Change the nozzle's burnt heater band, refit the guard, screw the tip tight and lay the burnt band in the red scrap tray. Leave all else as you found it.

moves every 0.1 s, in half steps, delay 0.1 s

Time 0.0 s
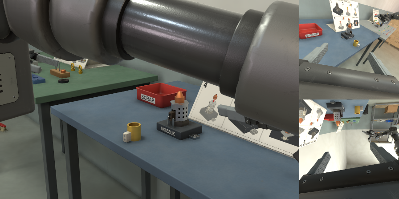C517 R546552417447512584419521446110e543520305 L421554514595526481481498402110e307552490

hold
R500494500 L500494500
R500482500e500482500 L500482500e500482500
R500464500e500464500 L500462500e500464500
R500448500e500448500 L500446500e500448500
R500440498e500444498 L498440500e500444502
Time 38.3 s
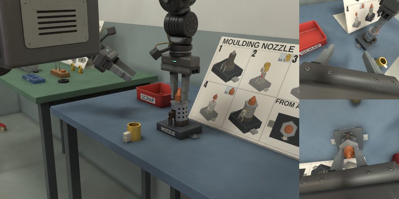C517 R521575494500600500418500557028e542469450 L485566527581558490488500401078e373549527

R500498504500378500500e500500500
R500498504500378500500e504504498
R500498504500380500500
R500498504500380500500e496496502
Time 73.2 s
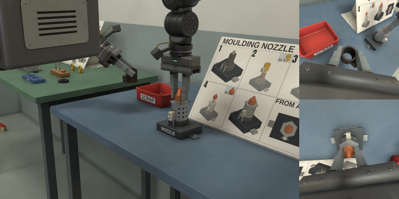C517 R521575495500600500442500582028e548481446 L486566541578562491489500401038e377545532

R502502500500630500500e500504500 Le500496500
R502502500500628500500e498500502 Le500500500
R502502500500628500500e500504500 Le500498500
R502502500500630500500e500500500
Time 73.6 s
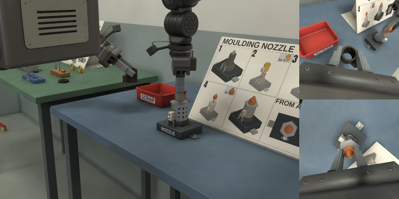C517 R521575495500600500532500595028e548481446 L486566542578562491489500401038e377544532

R502502500500628500500e500502500
R502502500500628500500e498500502 Le500502500
R502502500500628500500e500502502
R502502500500628500500e498496502
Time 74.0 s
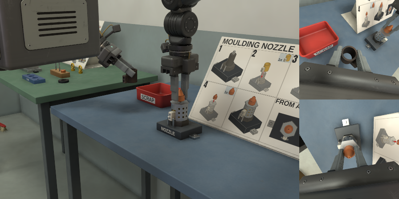C517 R521575495500600500587500549028e548481446 L486566542578562491489500401038e377544532

R502502500500628500500
R502502500500630500500e502514500
R502502500500622500510e502506498 Le500500502
R500502500500582500500
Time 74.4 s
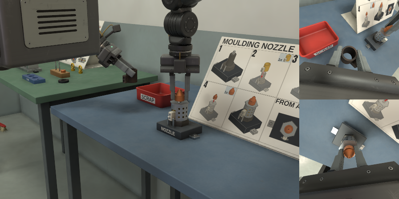C517 R521575495500600500592500461028e548483446 L486566541578562491489500401038e377544532

hold
R500502500500508500500
hold
hold
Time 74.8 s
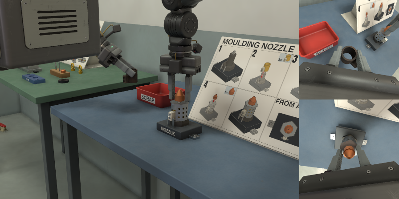C517 R521576495500600500589500454038e548483446 L486566542578562491489500401038e377544532

hold
hold
R500500500500454500500e498486504
R500500500500408500500
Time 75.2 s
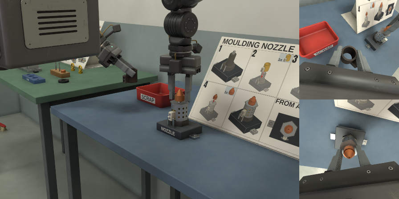C517 R521576495501600500595499469038e548482446 L486566542578562491489500401038e377544532

R500498500500376500500e492468507
R500498498500372500500
R500498500500372500500e490464507
R500500498500372500500
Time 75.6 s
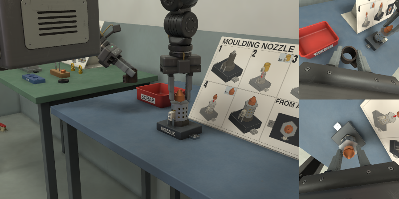C517 R521576495500600500587500549038e546476447 L486566541578562491489500401038e377544532

R500500500500372500500
R500500500500372500500e485466509
R500500500500372500500
R500498500500372500500
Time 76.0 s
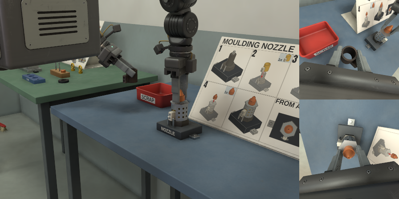C517 R521576495500600500532500595038e543470449 L486566542578562491489500401038e377544532

R498500498500372500500e496494502
R500498500500372500500e500500500
R502500498500372500500e504506498
R502500500500372500500e500500500
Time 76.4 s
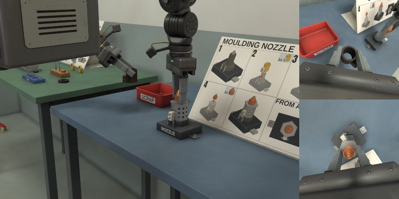C517 R521576495500600500451500587038e542469450 L486566541578562491489500401038e377544532

R500500500500374500500e504504498
R498500500500372500500
R500500498500372500500e500500500
R500498498500372500500e502498498
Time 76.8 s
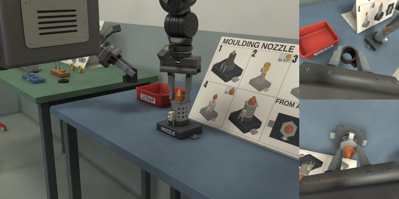C517 R521576495500600500401500512038e542469450 L486566542578562491489500401038e377544532

R500500498500372500500
R500500500500372500500e500500500
R500500500500372500500e500500500
R498500500500372502500e504504498
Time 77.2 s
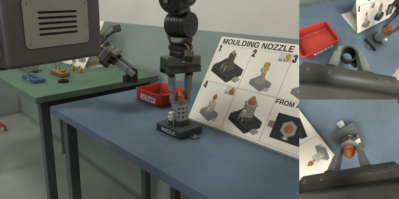C517 R521576495500600500418500443038e542469450 L486566542578562491489500401038e377544532

R502500500500372500500e504504498
R500500500500370500500e504504498
R500500498500372500500e500500500
R500498500500380500500
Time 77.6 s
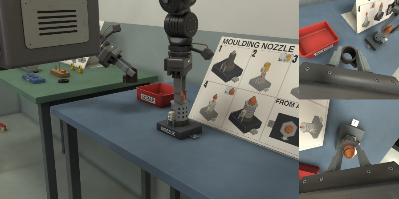C517 R521576495500600500488500401038e542469450 L486566541578562491489500401038e377544532

R500498500500420500500
R500500500500462500500
hold
R500500498500500500462
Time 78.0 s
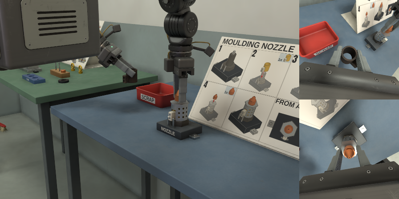C517 R521576495500600500524500403038e541467450 L486566542578562491489500401038e377544532

hold
R500498500500500500500
hold
hold
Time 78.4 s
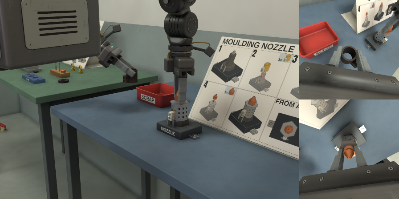C517 R521576495500600500524500403029e541467450 L486566541578562491489500401038e377544532

hold
hold
R500498500500546500500
R500500500500594500500
R500500500500624500500
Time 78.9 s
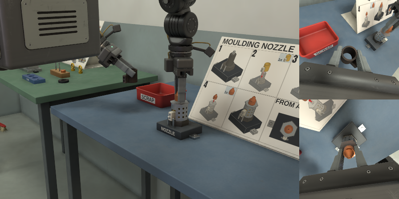C517 R521576495500600500487500401029e542469449 L486566542578562491489500401038e377544532

R500498500500628500500
R500498500500628500500
R500498500500628500500
R500498500500628500500
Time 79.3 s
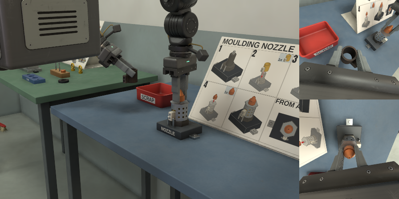C517 R521576495500600500424500434029e546476448 L486566542578562491489500401038e377544532

R500498500500630500500
R500498502500628500500
R500498502500628500500e506522496
R500498502500628500500e502508498
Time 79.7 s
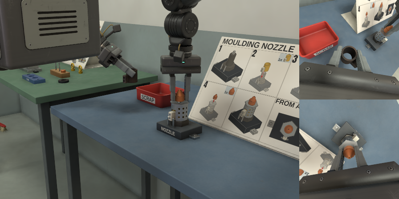C517 R521576495500600500401500513029e548482446 L486566541578562491489500401038e377544532

R500498502500628500500e502504500
R500498502500626500500e500500498
R500498502500628500500e500500498
R500498500500628500500e500496502
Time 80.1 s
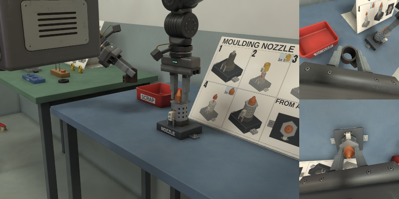C517 R521576495500600500442500582029e548482446 L486566542578562491489500401038e377544532

R500498500500628500500e500496500
R500498500500628500500e500496500 Le500504500
R500498500500628500500e500494502
R502498500500628500500e500496500
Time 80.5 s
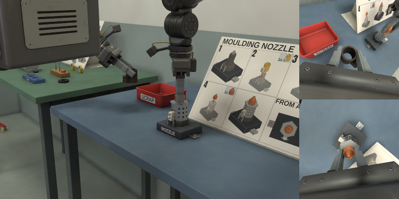C517 R521576495500600500522500598029e548482446 L486566542578562491489500401038e377544532

R500498500500628500500e498496502 Le498500500
R502498500500628500500e500502500 Le496500500
R500498500500630500500e500498502
R500498500500630500500e500502500
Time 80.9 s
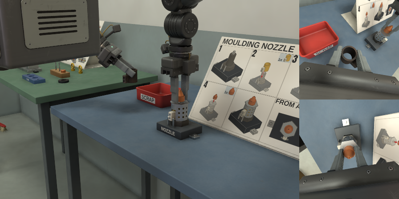C517 R521576495500600500587500549029e548482446 L486566542578562491489500401038e377544532

R500498500500628500500e500500502
R500498500500628500500e500500502
R500498500500620500510
R500498500500582500509
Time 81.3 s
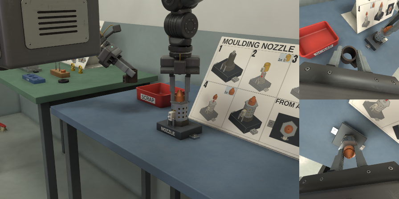C517 R521576495500600500592500461039e548482446 L486566542578562491489500401038e377544532

R500498498500538500500
R500500498
hold
hold
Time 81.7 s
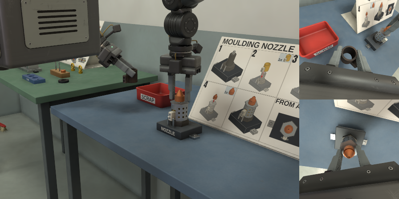C517 R521576495500600500588500453038e548484446 L486566542578562491489500401038e377544532

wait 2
R500500498500452500500
R500500498500406500500e496476504
R500500500500376500500
R500498500500374500500
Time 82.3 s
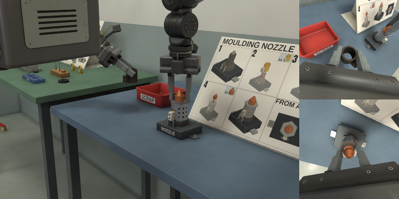C517 R521576495500600500600500499038e547480446 L486566541578562491489500401038e377545533

R500498500500372500500e489466509
R500498500500372500500
R500500500500370500500
R500500498500372500500
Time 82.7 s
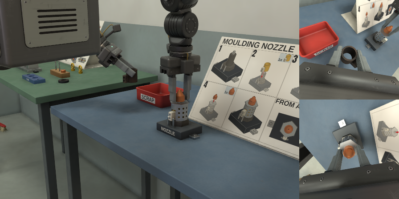C517 R521576495500600500575500566038e545475448 L486566542578562491489500401038e377544532

R500500500500372500500e483464509
R500498500500374500500
R500498500500372500500e490482505
R500498500500372500500
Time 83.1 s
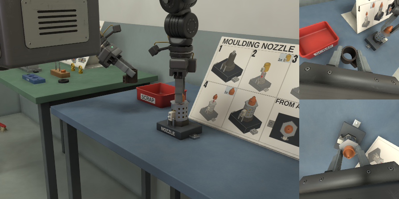C517 R521576495500600500490500600038e542469450 L486566542578562491489500401038e377544532

R500500498500372500500e500498500
R500500498502372500500e500500500
R500500500500372500500e504504498
R500500500500372500500e504504498
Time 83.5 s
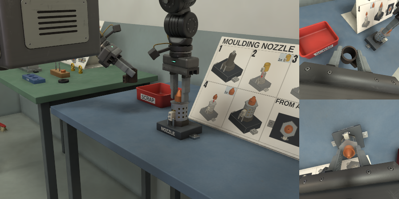C517 R521576495500600500420500560038e542469450 L486566541578562491489500401038e377544532

R500500500500372500500
R500500500500372500500e500500500
R500498500500372500500e500500500
R500500498500374500500e504504498
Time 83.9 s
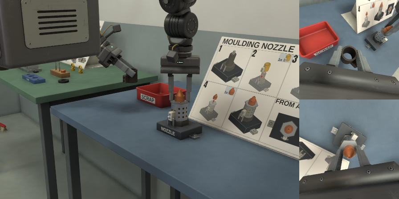C517 R521576495500600500400500491038e542469450 L486566542578562491489500401038e377544532

R502500498500372500500e500500500
R500500500500372500500e500502500
R500498500500372500500e500500500
R500498500500372500500e504504498
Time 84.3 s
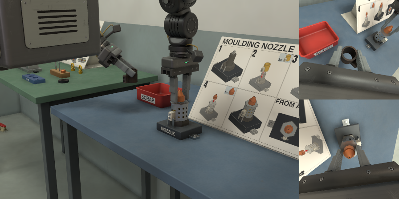C517 R521576495500600500439500421038e542469450 L486566541578562491489500401038e377544532

R500498500500372500500
R500502498500380500500
R500500500500418500500
R500500498500462500500
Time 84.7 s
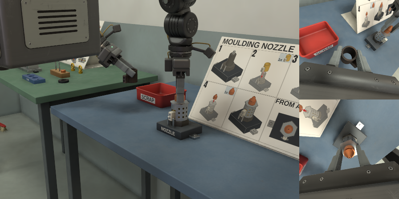C517 R522576495500600500515500401038e541467450 L486566541578562491489500401038e377544532

hold
R500498500500500500462
R500500500
hold
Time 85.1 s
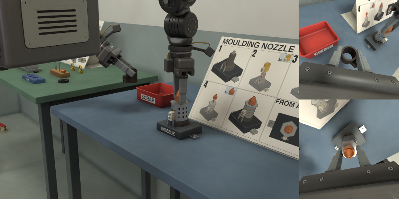C517 R521576495500600500523500403034e541467450 L486566541578562491489500401038e377544532

hold
hold
hold
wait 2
R498500500500546500500
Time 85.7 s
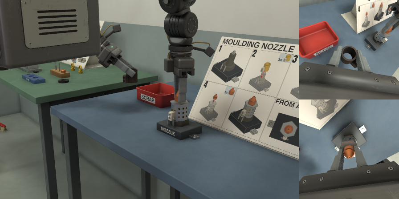C517 R521576495500600500523500403029e541467450 L486566541578562491489500401038e377544532

R498500500500592500500
R498500500500624502500
R498500500500628502500
R498500500500630500500
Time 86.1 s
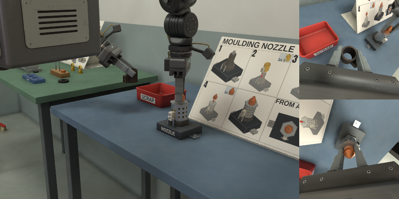C517 R521576495500600500449500414029e544472449 L486566541578562491489500401038e377544532

R498500500500630500500
R500500502500630500500
R500500502500630500500
R500500502500630500500
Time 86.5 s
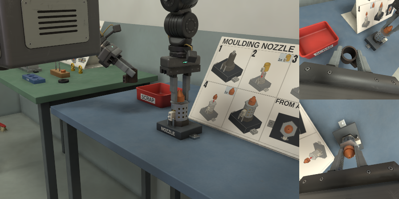C517 R521576494500600500404500471029e547478447 L486566541578562491489500401038e377544532

R500500502502630500500e509526491
R500500502502628500500e506512496
R500500502500628500500e502508496
R500500502500628500500e500502498
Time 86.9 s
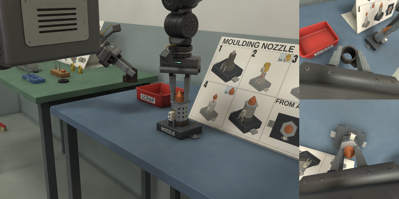C517 R521576494500600500414500552029e548482446 L486566541578562491489500401038e377544532

R500500502500628500500e502504500
R502500502500628500500e500496502
R502500502500628500500e500498502
R502500502500628500500e500498502
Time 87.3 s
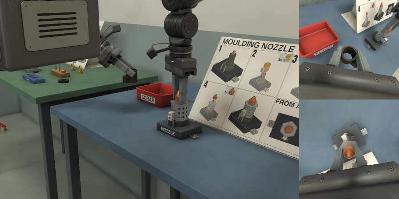C517 R521576495500600500491500600029e548482446 L486566542578562491489500401038e377544532

R502500500500628498500e500506502
R502500500500628500500e502500500
R502500500500628500500e502502500
R502500500500628500500e498494502 Le500498500
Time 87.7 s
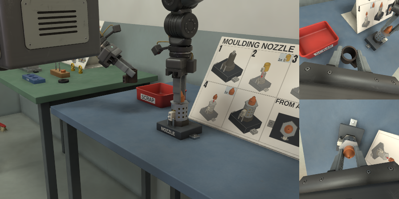C517 R521576495500600500560500580029e548482446 L486566542578562491489500401038e377544532

R502500500500628500500e500500502
R502500500500628500500e496496502 Le500498500
R502500500500628500500
R500500500500628500500e502512500
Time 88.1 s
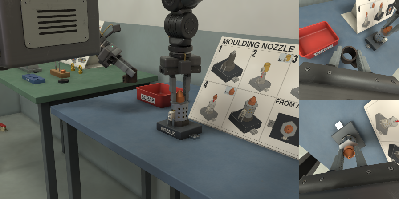C517 R521576495500600500600500509029e548482446 L486566541578562491489500401038e377544532

R500500500500620500510e500504500
R500500498500582500509
hold
hold
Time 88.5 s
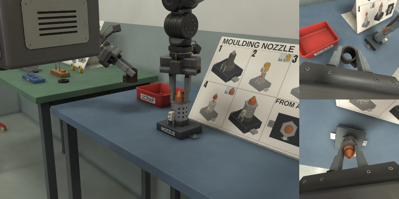C517 R521576495500600500589500454038e548483446 L486566542578562491489500401038e377544532

R500500500500500500500
hold
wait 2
R500500500500454500500
R500500500500408500500e494474506
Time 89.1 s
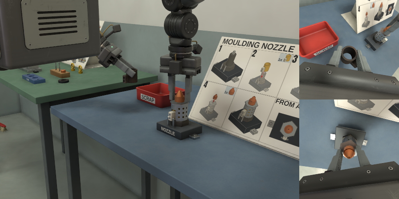C517 R521576495500600500592500460038e548483446 L486566542578562491489500401038e377544532

R500498500500376500500
R500498498500372500500
R500498498500372500500e490466507
R500500500500372500500
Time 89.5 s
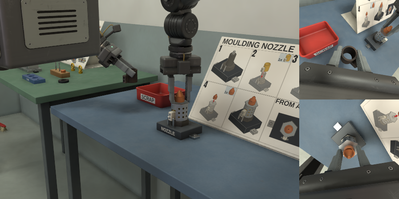C517 R521576495500600500587500550038e546477447 L486566541578562491489500401038e377544532

R500498500500374500500
R498500500500374500500e483470511
R500498500500372500500
R500500500500372500500
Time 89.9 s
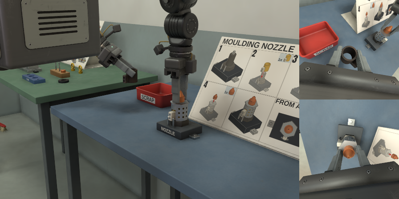C517 R521576495500600500532500595038e543471449 L486566542578562491489500401038e377544532

R500500498500372500500e494486502
R500500498500372500500e500500500
R502500500502372500500
R502500500502372500500e500498500
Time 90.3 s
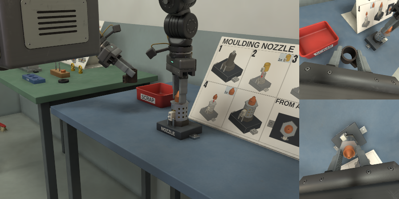C517 R521576495500600500451500587038e542469450 L486566542578562491489500401038e377544532

R500498500500372500500e500500500
R498498498500372500500e504506498
R500500500500374500500e504506498
R500500500500372500500e504504498
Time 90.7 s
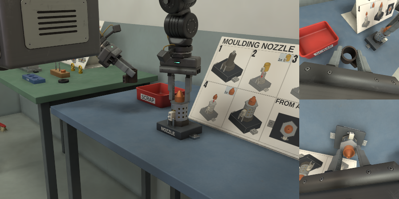C517 R521576495500600500401500512038e542469450 L486566542578562491489500401038e377544532

R500500500500372500500
R500500500500372500500e500498500
R500498498500372500500e500498500
R500500498500372500500e500502500
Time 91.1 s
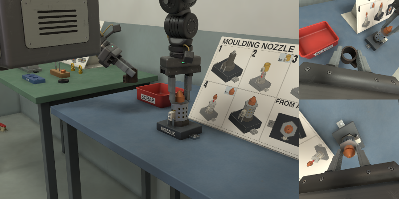C517 R521576495500600500418500442038e542469450 L486566542578562491489500401038e377544532

R502500500500374500500e500500500
R500500500500374500500e500500500
R500498500500372500500e500500500
R500500498500378500500
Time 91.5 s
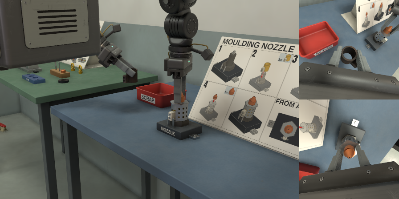C517 R521576495500600500497500400038e542469450 L486566541578562491489500401038e377544532

R500500500500418500500
R500500500500462500500
hold
R500500498500500500462
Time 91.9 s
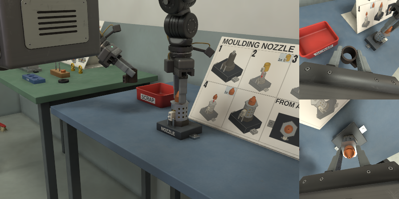C517 R521576495500600500524500403038e541468450 L486566542578562491489500401038e377544532

hold
hold
hold
hold
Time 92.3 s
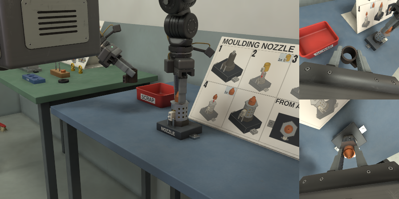C517 R521576495500600500523500403029e541468450 L486566542578562491489500401038e377544532

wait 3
R498500500500546500500
R498500500500592500500
R498500500500624500500
R498500500500628500500
